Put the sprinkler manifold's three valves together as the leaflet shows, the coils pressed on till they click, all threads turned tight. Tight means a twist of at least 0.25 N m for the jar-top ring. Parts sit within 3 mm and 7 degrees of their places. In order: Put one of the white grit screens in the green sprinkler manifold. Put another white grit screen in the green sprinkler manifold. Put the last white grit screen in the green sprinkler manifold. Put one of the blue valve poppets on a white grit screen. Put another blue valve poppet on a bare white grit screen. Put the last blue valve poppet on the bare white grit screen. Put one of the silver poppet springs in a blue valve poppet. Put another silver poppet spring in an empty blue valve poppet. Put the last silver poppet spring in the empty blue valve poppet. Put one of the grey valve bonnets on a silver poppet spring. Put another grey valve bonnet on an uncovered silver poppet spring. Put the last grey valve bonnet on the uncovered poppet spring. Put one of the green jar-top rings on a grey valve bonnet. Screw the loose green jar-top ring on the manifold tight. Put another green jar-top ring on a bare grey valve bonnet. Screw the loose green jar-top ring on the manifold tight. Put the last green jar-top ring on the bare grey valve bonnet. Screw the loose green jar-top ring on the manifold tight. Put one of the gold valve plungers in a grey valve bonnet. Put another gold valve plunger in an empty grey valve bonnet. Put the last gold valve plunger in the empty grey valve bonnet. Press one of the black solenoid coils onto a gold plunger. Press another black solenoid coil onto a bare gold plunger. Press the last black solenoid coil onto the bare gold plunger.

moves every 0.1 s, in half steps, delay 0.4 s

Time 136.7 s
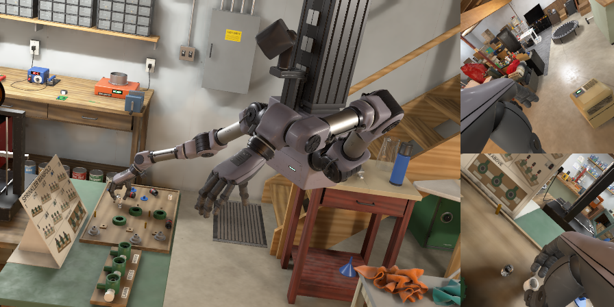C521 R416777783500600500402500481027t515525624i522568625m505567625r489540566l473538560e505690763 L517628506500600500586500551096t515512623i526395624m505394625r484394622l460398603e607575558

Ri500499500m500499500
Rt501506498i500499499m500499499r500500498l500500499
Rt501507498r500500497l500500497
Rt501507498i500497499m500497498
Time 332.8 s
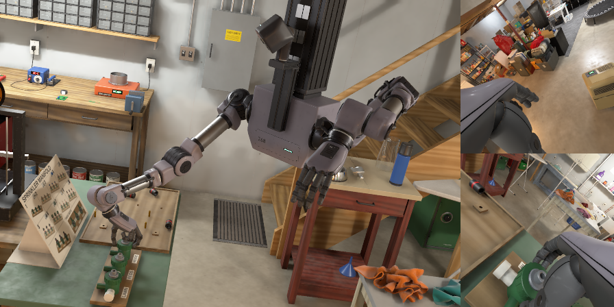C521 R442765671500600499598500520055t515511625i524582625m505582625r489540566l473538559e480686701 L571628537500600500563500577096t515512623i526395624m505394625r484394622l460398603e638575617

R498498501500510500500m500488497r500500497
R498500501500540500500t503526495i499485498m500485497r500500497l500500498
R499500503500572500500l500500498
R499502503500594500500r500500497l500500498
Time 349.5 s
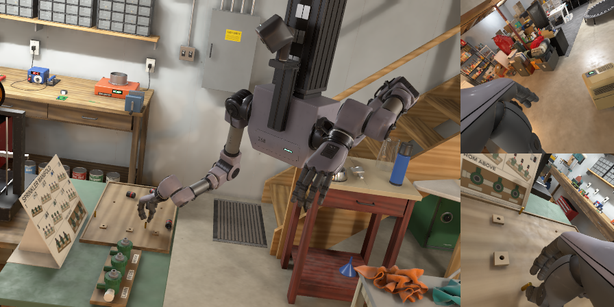C521 R453771734500600500423500564017t515531624i522562625m505563625r489540566l473538559e532717774 L571628537500600500563500577096t515512623i526395624m505394625r484394622l460398603e638575617

R500516500t500504500i500496500m500495500
R500508500
R500504500i500496500m500495500
Rt500503500i500496500m500495500
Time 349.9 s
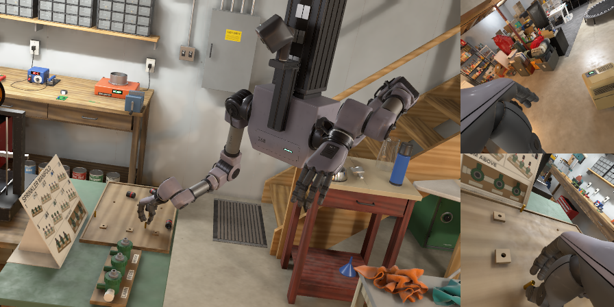C521 R453774734500600500423500564017t515531624i522562625m505563625r489540566l473538559e533717773 L571628537500600500563500577096t515512623i526395624m505394625r484394622l460398603e638575617

Rt500503500i500496500m500495500
Ri500496500m500495500
Rt500503500i500496500m500496500
Rt500499500i500495500
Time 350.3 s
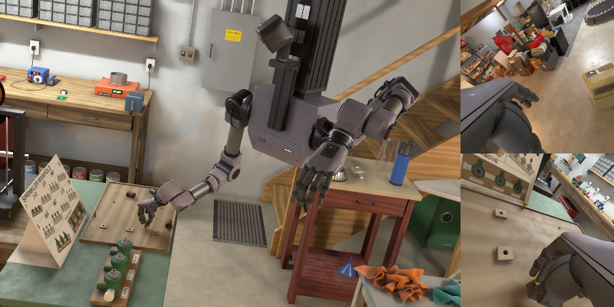C521 R453777734500600500423500564009t515534624i521559625m505558625r489540566l473538559e533718773 L571628537500600500563500577096t515512623i526395624m505394625r484394622l460398603e638575617

Rt501502499i500499499m500499499
Rt501505499m500499499r500500497l500500498
R501496497500498500500i500500499m500498499
R497478481500492500500r500500497l500500497
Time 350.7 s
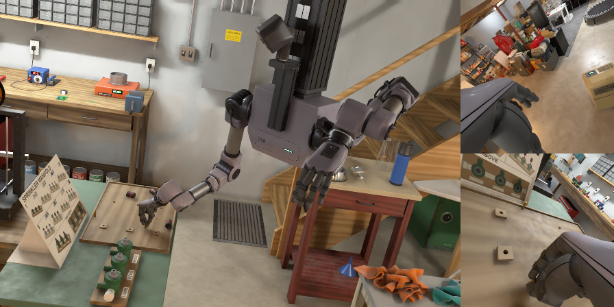C521 R453777734500600500423500564002t515536624i521555625m505553626r489540566l473538559e533718773 L571628537500600500563500577096t515512623i526395624m505394625r484394622l460398603e638575617

R495458456500480500500i500497500r500500497
R491448420500464500500t500503499l500501498
R490450392500450500500
R488450374500444500500
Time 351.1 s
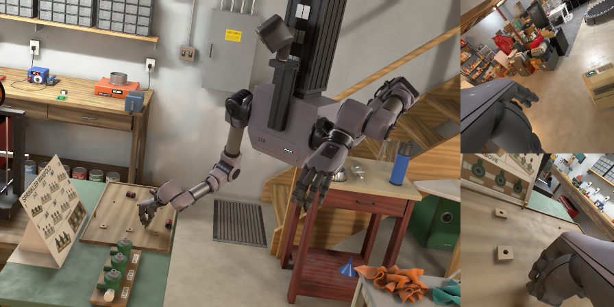C521 R453776734500600500423500563001t515538624i521555625m505552625r489540564l473538558e533718773 L571628537500600500563500577096t515512623i526395624m505394625r484394622l460398603e638575617

R489450373500442500500
R488450372498442501500
R488454374498442501500
R487456373498442501500
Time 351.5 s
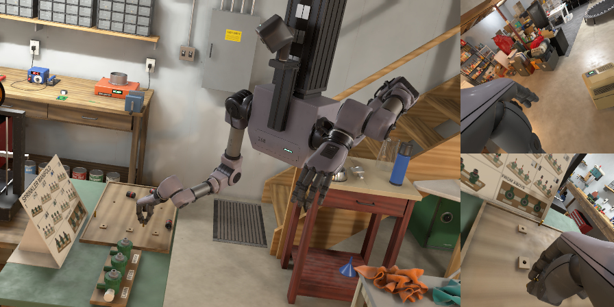C521 R452767719500600500410500544000t515537624i521554626m505552625r489540561l473538555e534720764 L571628537500600500563500577096t515512623i526395624m505394625r484394622l460398603e638575617

R486458368500440500500t499505499r500501499
R488464372499440498500m500497499
R489468369499438498500l500500499
R488470367497438499500i500497499
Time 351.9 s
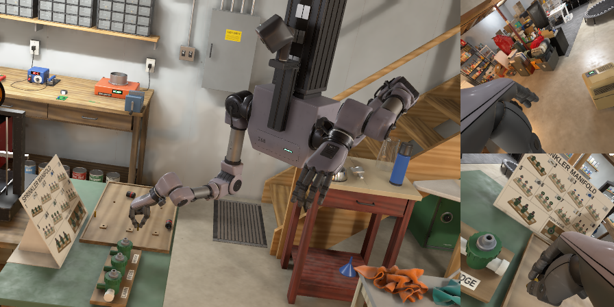C521 R449757693500600500400500504000t515537624i521554626m505552625r489540561l473539555e534722745 L571628537500600500563500577096t515512623i526395624m505394625r484394622l460398603e638575617

R488474367497438499500
R487476366498438501500
R487480366498438501500
R489500373499444498500
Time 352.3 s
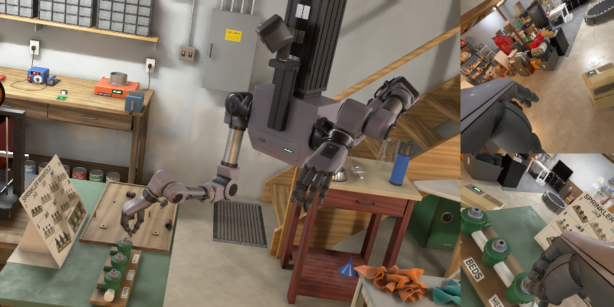C521 R447749666500600501408501462000t514538624i521554626m505552626r488541560l473539555e529719727 L571628537500600500563500577096t515512623i526395624m505394625r484394622l460398603e638575617

R489520383499454498500
R491538413499472498500
R496544446
R499534477
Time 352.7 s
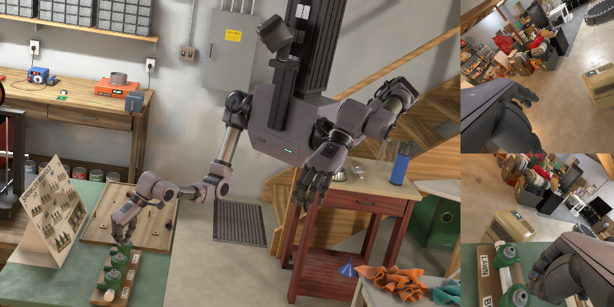C521 R444744638500600501433500426000t514538624i521554626m505552626r488541560l473539554e518712710 L571628537500600500563500577096t515512623i526395624m505394625r484394622l460398603e638575617

hold
hold
hold
hold
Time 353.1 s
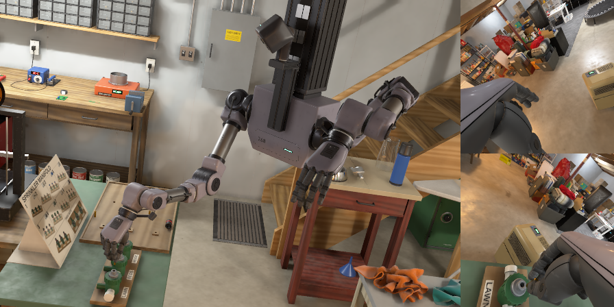C521 R442750619500600501451501413000t514538624i521554626m505552626r488541560l473539554e509703698 L571628537500600500563500577096t515512623i526395624m505394625r484394622l460398603e638575617

R498502501
R498504501
R501506502
R503510501
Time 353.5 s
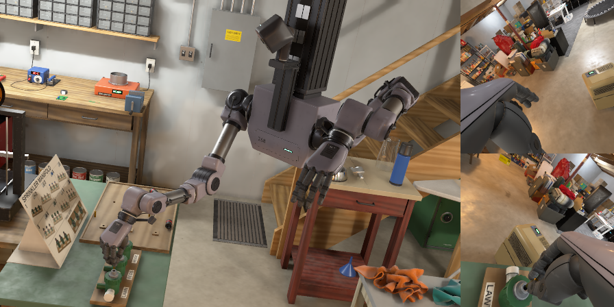C521 R442751618500600500451500413000t514538624i521554626m505552626r488541560l473539554e509702697 L571628537500600500563500577096t515512623i526395624m505394625r484394622l460398603e638575617

R503510501
R500510500
R500510500
R500510500
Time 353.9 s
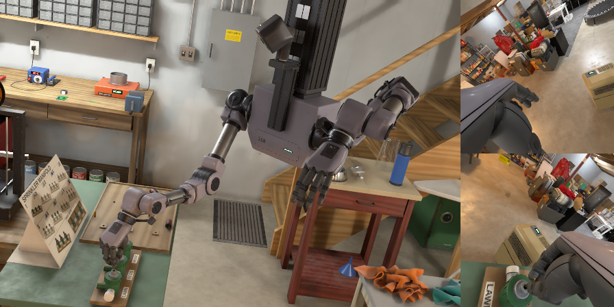C521 R442752618500600500451500413000t514538624i521554626m505552626r488541560l473539554e509702698 L571628537500600500563500577096t515512623i526395624m505394625r484394622l460398603e638575617

R500510500t501505498i500498499
R498510501t500503499i500499499m500498499
R498506501t499500500i500500501m500499500
R500502500t500499500i500501500m500501500
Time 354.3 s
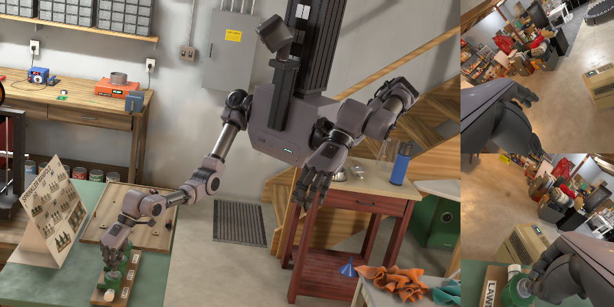C521 R443754618500600500451500413000t514538624i521553626m505552626r488541560l473539554e509702698 L571628537500600500563500577096t515512623i526395624m505394625r484394622l460398603e638575617

Rt500499500m500501500
Rt500499500i500501499m500502500
Rt500499500i500502500m500502500
Rt500495500i501506500m500506500
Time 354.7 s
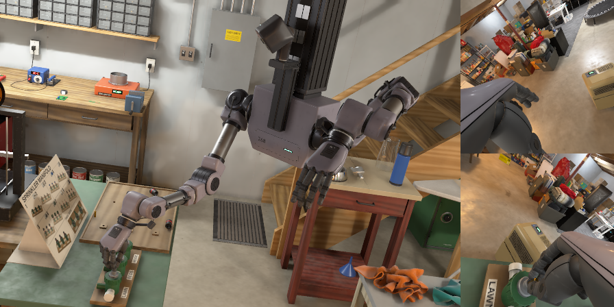C521 R442756619500600500451500413001t514537625i521555626m505552626r488541560l473539554e509702698 L571628537500600500563500577096t515512623i526395624m505394625r484394622l460398603e638575617

Rt500494500i501507500m500509499r500499503l500499503
Rt500496500m500507499r500499504l500499504
Rt501502500i500501500m500501500r500499505l500499504
R497486509t501500500i500501500m500502500
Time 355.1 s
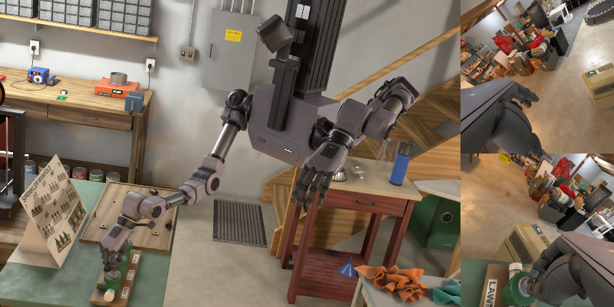C521 R443756618500600500451500413005t514535625i521556625m505554626r488541560l473539554e509702698 L571628537500600500563500577096t515512623i526395624m505394625r484394622l460398603e638575617

R490466525i500501500m500501500l500500502
R477470560r500500501
R467494596500500500500
R458516620
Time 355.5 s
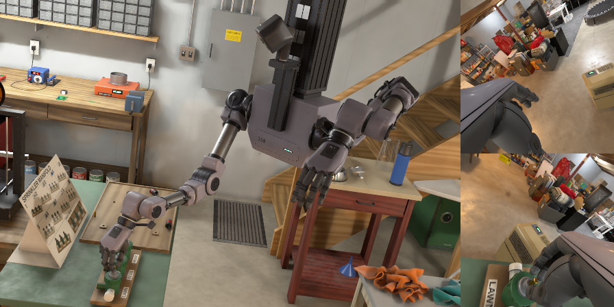C521 R443756619500600500451500413014t515532625i522562625m505561625r489540565l473537558e509702698 L571628537500600500563500577096t515512623i526395624m505394625r484394622l460398603e638575617

R454522628
R453522623
R455520625
R455520625
